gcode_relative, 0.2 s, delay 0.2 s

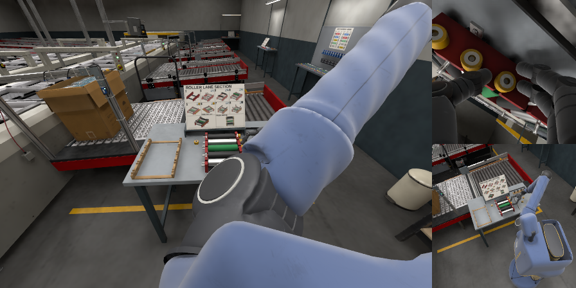R 116 -882 55, 75 13 -65, -52 73 -45, 36, tips 0 -30 176, 15 27 177, -15 31 178. Base. Head -74 37. Camera 72 -94 654, 22 -77 -60, -96 -28 0

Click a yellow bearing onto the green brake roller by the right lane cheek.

G91 G1 X-9.7 Y-9.5 Z1.8 A0.5 B-1.5 C-4.0 S39.8
M100 (thumb) 0.0 2.7 -0.3
